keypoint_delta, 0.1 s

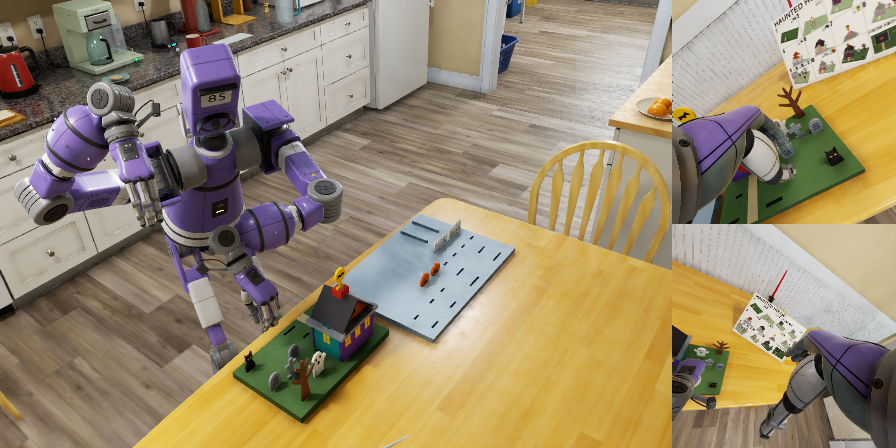R -415 615 1025, 0 100 0, 43 0 -90, 96, tips 15 -12 123, 21 106 124, 4 106 125, -13 107 122. L -233 983 1059, 2 100 -7, -80 6 60, 22, tips 15 -28 124, 24 -65 126, 6 -66 125, -10 -41 65. Base. Camera 1111, -3 55 83, 100 5 0

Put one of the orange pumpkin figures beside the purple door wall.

R500500500 L531487541498500503505499498t500500500i500500500m500500500r500500500 B500500500
